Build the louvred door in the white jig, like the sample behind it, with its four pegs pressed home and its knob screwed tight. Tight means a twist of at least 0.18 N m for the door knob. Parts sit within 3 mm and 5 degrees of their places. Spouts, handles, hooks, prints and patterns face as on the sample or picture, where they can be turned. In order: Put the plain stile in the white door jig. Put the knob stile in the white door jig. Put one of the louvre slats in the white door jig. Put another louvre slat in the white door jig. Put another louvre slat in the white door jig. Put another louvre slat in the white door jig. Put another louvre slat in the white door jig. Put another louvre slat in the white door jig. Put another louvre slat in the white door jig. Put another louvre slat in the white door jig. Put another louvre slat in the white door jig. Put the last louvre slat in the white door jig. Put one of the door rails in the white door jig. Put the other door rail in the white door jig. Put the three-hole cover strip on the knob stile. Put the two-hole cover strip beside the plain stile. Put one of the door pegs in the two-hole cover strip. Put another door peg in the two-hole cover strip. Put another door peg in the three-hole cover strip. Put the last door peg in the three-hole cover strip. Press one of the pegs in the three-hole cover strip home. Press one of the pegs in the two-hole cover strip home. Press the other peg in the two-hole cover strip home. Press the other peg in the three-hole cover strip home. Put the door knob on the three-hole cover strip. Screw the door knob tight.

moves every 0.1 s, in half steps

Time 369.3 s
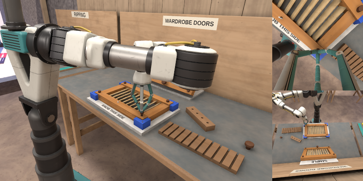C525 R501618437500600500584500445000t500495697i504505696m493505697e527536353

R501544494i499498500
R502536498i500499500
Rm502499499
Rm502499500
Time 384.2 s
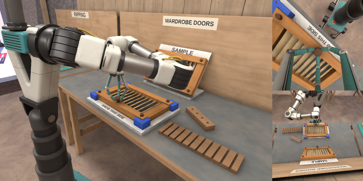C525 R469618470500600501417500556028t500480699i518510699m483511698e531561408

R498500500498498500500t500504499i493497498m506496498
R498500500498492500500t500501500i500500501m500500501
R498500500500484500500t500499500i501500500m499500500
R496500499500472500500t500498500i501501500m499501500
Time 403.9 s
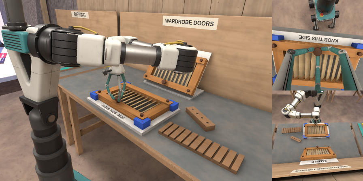C525 R469618470500600500472500596029t500479700i519509700m482511700e534546410

R496498501500604500500t500510496i485493495m513491495
R498498500500626500500i485495495m512492495
R498498500500638500500
R498498500500646500500e500508490
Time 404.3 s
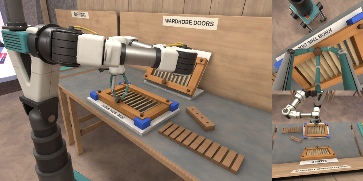C525 R469618470500600500539500592027t500480699i518509700m483511699e534548410

R498498500500648500500m512491495
R498496498500648500500
R498496498500648500500
R498498498500648498500e500506492
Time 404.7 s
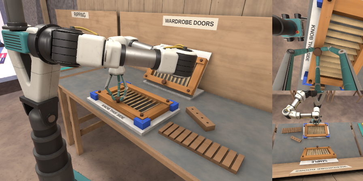C525 R469618470499600500594501534027t500480699i518509700m483510699e533549409

R498498498500648498500t500510497i485495495
R496498499500648500500i484495495
R496496499500648500500t500511497m513491495
R498496498500648500500
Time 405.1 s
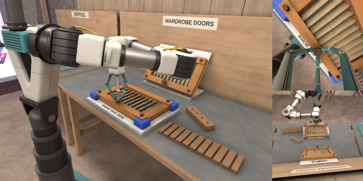C525 R469618470500600500589501454027t500481699i517510700m482511699e533551409

R498496498500648500500m514490495
R498498498500650500500e498508492
R496498499500650500500
R496498499500648500500
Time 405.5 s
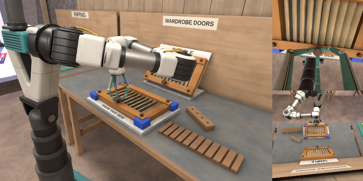C525 R469618470500600501526501403027t500481699i517510700m482510699e533553409

R496496499500648500500
R496496499500648500500
R496496501500648500500
R496498501498648500500e499510494
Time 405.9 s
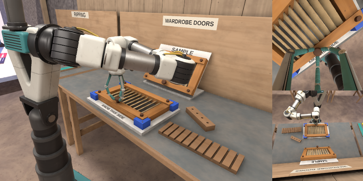C525 R469618470500600500446500416027t500481699i517510700m482510699e532556409

R496498501500648500500
R498498498500650500500
R498496498500650500500
R498496500500648500500
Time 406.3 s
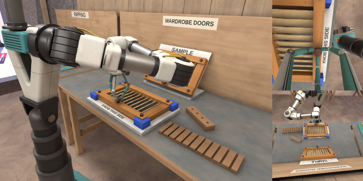C525 R469618470500600500404500473027t500481699i517510700m482510699e532558409

R498496500500648500500e497512495
R498498500500640500500
R498498500500602500500i484495495
R498498500500558500500
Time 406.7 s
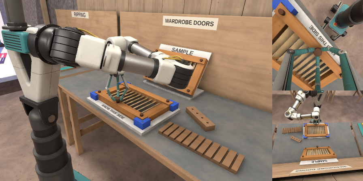C525 R469619470500600500414500550027t500481699i517510700m482511699e531560409

hold
hold
hold
hold
R498496500500496500500t500505499i492497498m507495498
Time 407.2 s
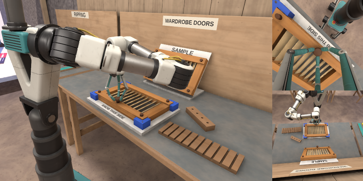C525 R469619470500600500417500556027t500481699i517510700m482511699e531561409

R498496500500492500500t500501500i500500501m500500501
R498496500500484500500t500499500i501501500m499500500
R498498500500472500500t500498500i501501500m499501500
R496498501500450498500t500498500i501501499m498501499
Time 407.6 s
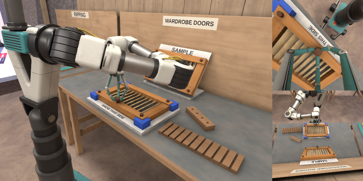C525 R469618470500600500414500551031t500479699i519512700m481511700e531560409

R496498499500424498500t500497500i502501500m498502500
R496498499500396500500t500497500i503501500m497502500
R498498498500374500500t500497500i503501500m498501500e507480492
R498498498500362500500t500498500
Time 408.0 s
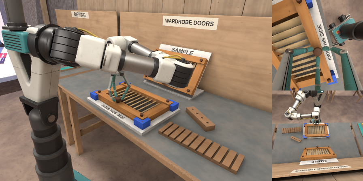C525 R469618470500600500400500501038t500475699i522513700m478513700e531559409

R498498500500354500500
R496498501500352500500t500499500
R498498500500352500500
R498498498502352500500
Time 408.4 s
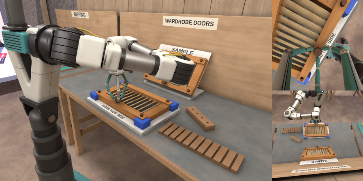C525 R469618470500600500424500435040t500474699i523513700m478513700e532556409

R498498498502352500500e506478489
R498498498502352500500
R496498499500352500500
R496498501500352500500
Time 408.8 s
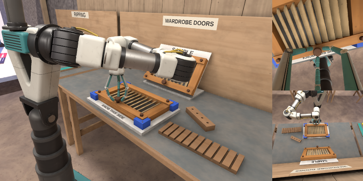C525 R469618470500600500506500400040t500474699i523513700m478513700e533553409

R496498501500352500500
R498498500500352500500
R498498500500352500500
R498498500502352500500e504482491
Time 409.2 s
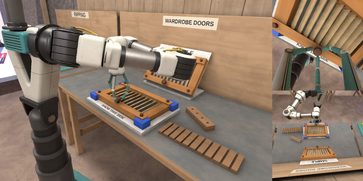C525 R469618470500600500578500437040t500474699i523513700m478513700e533552409

R498498498502352500500
R498498498500352500500
R498496498500352500500
R496498501500352500500
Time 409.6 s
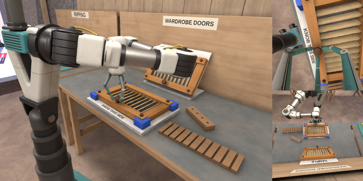C525 R469618470500600500599500515040t500474699i523513700m478513700e533550409

R496498501500352500500
R498498498500352500500e503486493
R498498498500352500500
R498498498500352500500
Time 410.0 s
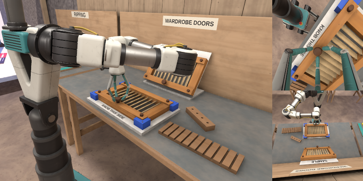C525 R469618470500600500556500583040t500474699i523513700m478513700e534548410

R496498501500352500500
R498498500502352500500
R498498500502360500500e501486494
R498498498500398500500
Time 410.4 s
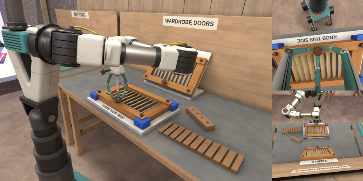C525 R469618470500600500487500599040t500474699i523513700m478513700e534547410

R498496498500442498500
hold
hold
R496498501500498500500
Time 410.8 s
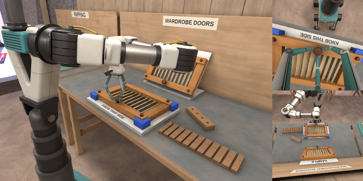C525 R469618470500600500454500589040t500474699i523513700m478513700e534545410

hold
hold
hold
R498498498500504500500t500505500i495497499m504497500
R498498498500508500500t500510500
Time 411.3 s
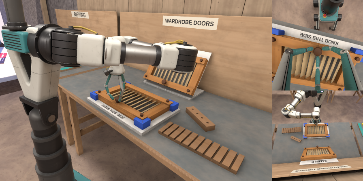C525 R469618470500600500455500589034t500477699i520512700m480512700e534545410

R498498498500516500500t500504500i495497500m504497500
R498498498500528500500i496498500m505498500
R498498500500550500500t500502499i499499499m502499499
R498498500500574500500t500514496i486492495m514491495
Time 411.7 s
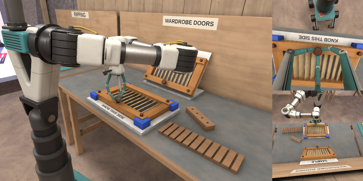C525 R469618470500600500467500594030t500479699i519510700m482511700e534546410

R498498500500604500500t500525492i472485488m527483488
R496498501500626500500t500531488i462480482m535477482
R496498501500640500500
R498498500500646500500e500504492
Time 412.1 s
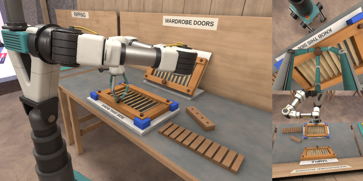C525 R469618470499600500539500592025t500482699i518509699m484510699e534548410

R498498500500648500500i463481482
R498498500500648500500
R498498500500648500500
R498498500500648500500
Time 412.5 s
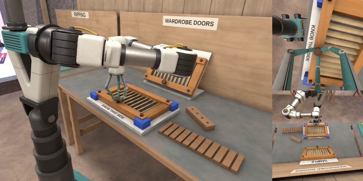C525 R469618470499600500594500534025t500482699i517509699m484510699e534549409

R498498500500648500500
R498498500500648500500
R498498500500648500500e498508492
R498498500500648500500i463482482m534476482
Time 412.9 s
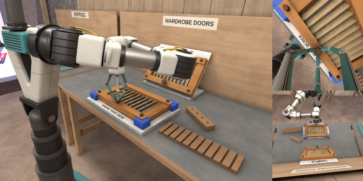C525 R469618470499600501589501454025t500482699i517509699m484510699e533551409

R500498498500648500500
R498498498498648500500
R498498498498648500500t500522493i472487489m526481488
R498498498498648500500t500520493i474488490m524482489
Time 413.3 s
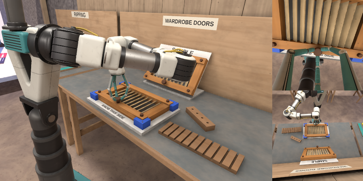C525 R469618470499600500536500407025t500482699i517510699m483510699e533553409

R498498498500650498500e499508494
R496498499500650498500
R496500499500648498500t500522492i472487488m525481488
R496500499500640500500t500525491i467486486m528478486
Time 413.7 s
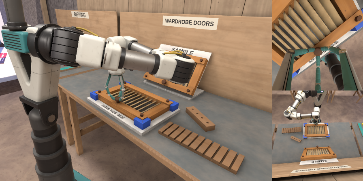C525 R469618470500600500456500410026t500482699i519508699m485511699e532555409

R498498498500604500500t500528489i462485483m530474483
Rt500529489i459486482m529472483
Ri457488481m528471483
Ri457491482m527468483
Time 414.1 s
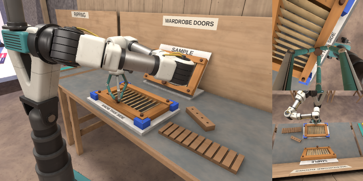C525 R469618470500600500421500438025t500482698i520505699m487514698e532557409

hold
Ri457493482m526466482
R496500499500514500500
R496500499500534500500t501528489i456494481m526465482
R496500499500542500500t501528489i456495482m525464482
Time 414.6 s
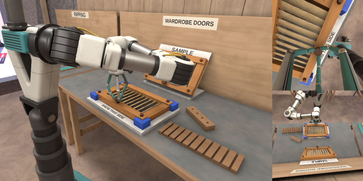C525 R469618470500600500418500443025t500482698i519505699m487513698e532557409

R496500499500534500500
Ri455497482m525462482
hold
Rt501528489i455498481m525461481
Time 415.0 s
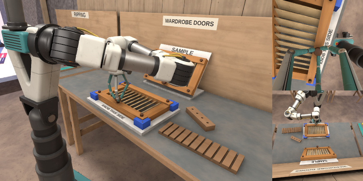C525 R469618470500600501411500455025t500482698i519505699m485512699e532558409

R496500499
R496500499500506500500t501528489i454499481m525462481
R496500499500524500500
R486498503500540502500i468479484m525507493e502498498
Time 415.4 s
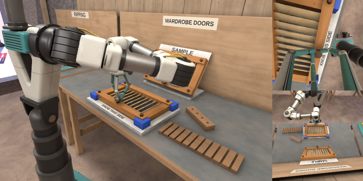C525 R471619469501600500410501457019t500488696i511511697m492483690e532558408

R482496510502538502500
Rt500516494i478482488m521510495
R480496512502510502500t500512496i482490492m517511497
Rt500507498i490501497m511514500
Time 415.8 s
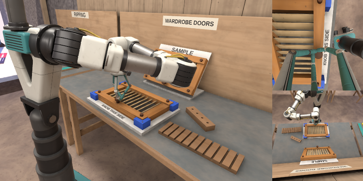C525 R471619469501600500403501475011t500491695i508497694m492484691e532557409

Rt500503500i494505500m506517503
R480496510t500500501i498507501m502518504
R480496510502496502500t500499501i500506502m497511504
R481498508500492502500t500494502i505509503m492514505
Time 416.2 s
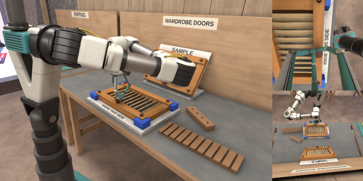C525 R471618469501600500403501476014t500488697i512496696m491487693e532557410

R483498506500486502500t500488502i511512503m485517506
R484500501500478502500t500488502i511513503m483519507
R490500500500460502500t500490501i506511502m486518505
R498500498500438502500t500496500i502508501m498514501
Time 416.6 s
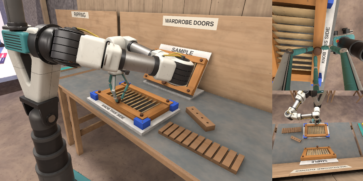C525 R468618470500600500406500465040t500474700i524509699m474506699e531557411

R502498498500412500500t500499500i499504500m503508500
R502498498500392500500t500501500
R500498498500378500500m502499500
R498498500500372500500
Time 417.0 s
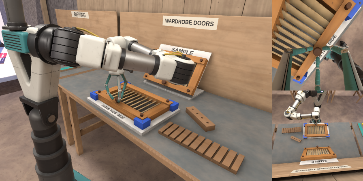C525 R469619470500600500431500427042t500473700i524513700m476514700e532556409

R498498500500392500500i499500500
R498498500502430500500
hold
R498498498500488500500
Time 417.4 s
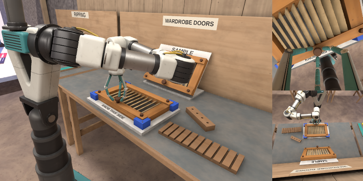C525 R469619470500600500479500402040t500474700i523513699m477513699e532555409

hold
hold
hold
R496498499500504500500t500503500i498498500m502499500
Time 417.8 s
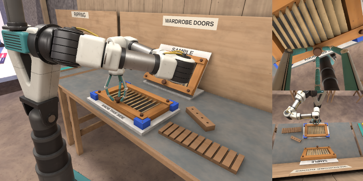C525 R469619470500600500482500402040t500474700i523513699m477513699e532555409

R496498501500508500500t500505500i493496500m507496500
R496498501500516500500t500505500i496497500m504498500
R496498501500526500500t500505500i496498500m504498500e504494491
R498498500500550500500t500505500i499500500m500499500
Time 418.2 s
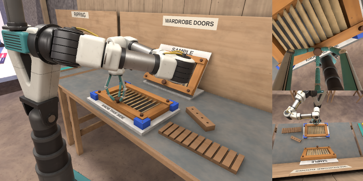C525 R469619470500600500472500404030t500479700i519511700m482511700e532555409

R498498500500574500500t500510496i486492495m514492495
R498498498500592500500t500520492i471484488m527484488
R496498499500596500500t500529488i460479480m538477481
R496496499500572498500t500528489i459483481m535475482
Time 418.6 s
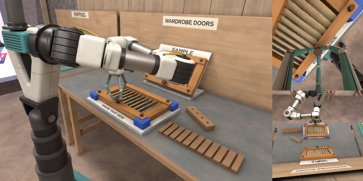C525 R469619470500600500431500428026t500482698i520503699m487514698e532556409

Ri457487481m532473483
Ri455492481m529470483
Rt500526490i454493481m527468483
hold
Ri453495481m526466483
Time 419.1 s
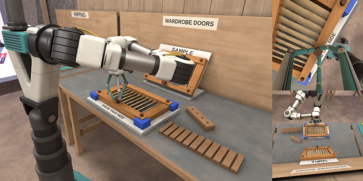C525 R469619470500600500423500436025t500482698i520503699m488515698e532557410

R496498499500512500500
R496498499500534500500t501526490i453497481m526464482
R496498499500542500500t501526490i453498481
R496498499500534500500t501526490i452500481m524462482
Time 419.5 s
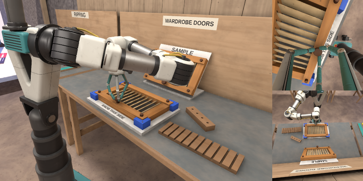C525 R469619470500600500414500448025t500482698i518502698m488516699e532557410

Rt501526490i454502481m524460481
Rt501526490i454504482m524458481
Rt501526490i454506482m523457481
Rt501526490i455506482m523456480
R495498503500504500500
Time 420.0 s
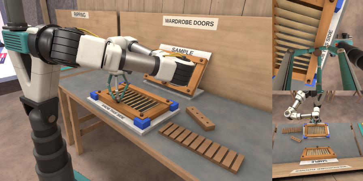C525 R469619470500600500412500453024t500482698i517501698m487516699e532557409

R495498503500522500500t501527490m522455480
R495498503500540500500t501527490i455507483
R495498503502540502500t501527490
Rt501527490m522455480
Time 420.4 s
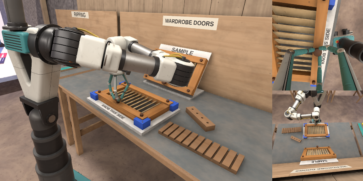C525 R469619470500600500405500468024t500482698i516500698m488517699e532558410

Rt501527490
R493498506500506500500t501527490i457508483
Rt501526490
Rt501526490
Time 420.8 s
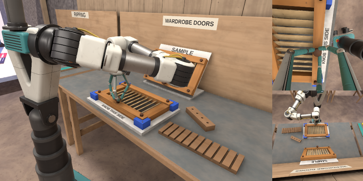C525 R469619469500600500404500471024t500482698i516500698m488517699e532558409

Rt501527490
R493498506502512500500t501527490
R493498506502534500500t502527490
R493498506502542500500t502526490
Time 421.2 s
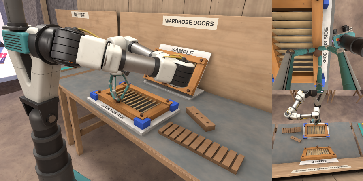C525 R469619469500600500403500476024t500482698i516499698m488518699e532558409

R493498506502534500500t502526490
Rt502526490
Rt502526490
Rt502526490
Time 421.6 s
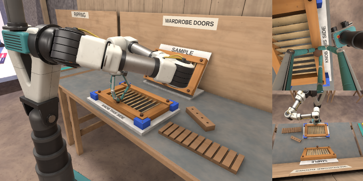C525 R469619469500600500400500490024t500483697i516498697m491520698e531559409

Rt502526490
Rt501520493i467504488m519464486
Rt500507498i490500497m507490497
Rt500499500i501500500m500501500
R493498508500498500500t500499500i502501500m499501500
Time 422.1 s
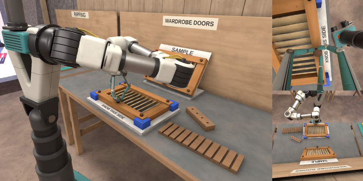C525 R469619470500600500400500491026t500481698i517496697m492520698e531559409

Rt500499500i501503500m497501500
R495498503500492500500t500499500i500504500m496501500
R496496501500488500500t500495500i503508500m493501500
R496496501500480500500t500492501i506511501m491497501e506488489
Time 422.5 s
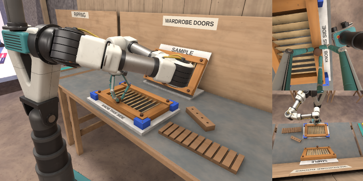C525 R469619470500600500401500487035t500476698i522502698m485521698e531559410

R498498500500472500500t500493501i506512502m492495501
R498498500500462500500t500498501i502510502m494494501
R498498498500456500500i498505501
R498498498500466500500m498498500
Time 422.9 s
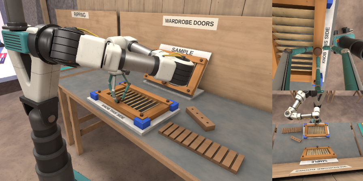C525 R469618470500600500406500467042t500472699i525513700m478515699e532558410

hold
Rm499499500
hold
hold
Rt500512500i491496500m508495500
